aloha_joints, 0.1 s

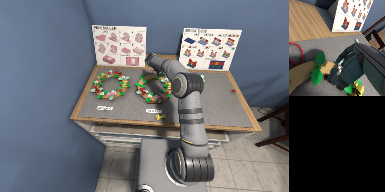R joints -4 51 23 66 -60 67 111, 626 71 917, 10 4 -99, 43 -90 0, 10, tips 14 24 90, 14 55 92, 6 37 62. Torso joints 542. Base. Camera 13 163 1504, 58 3 -81, 6 -100 0
[-0.072, 0.898, 0.393, 1.160, -1.054, 1.173, 1.932, 0.12, 0.014, 0.024, 0.090, 0.014, 0.055, 0.092, 0.006, 0.037, 0.062, 0.542, 0.000, 0.000, 0.000]

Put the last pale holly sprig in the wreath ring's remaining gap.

[0.086, 0.832, 0.352, 1.266, -1.054, 1.031, 1.955, 0.12, 0.014, 0.024, 0.090, 0.014, 0.055, 0.092, 0.006, 0.037, 0.063, 0.541, 0.000, 0.000, 0.000]
